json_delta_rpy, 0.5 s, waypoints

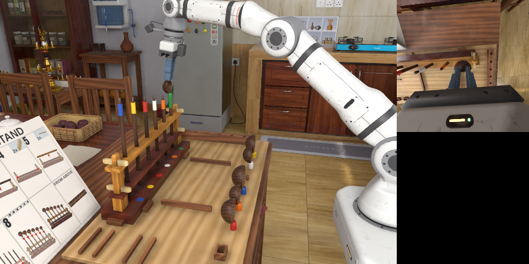R 700 -309 306, 16 -2 -99, -9 -100 0, 13. Base. Camera 393 785 542, 17 -92 -36, -98 -18 -1

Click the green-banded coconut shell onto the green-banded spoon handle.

{"arm": {"position": {"x": 2.8, "y": -1.8, "z": -26.7}, "rotation": {"roll": 0.4, "pitch": 1.5, "yaw": 0.0}}, "base": {"forward": -0.2, "left": 0.0, "turn_left": 0.0}}
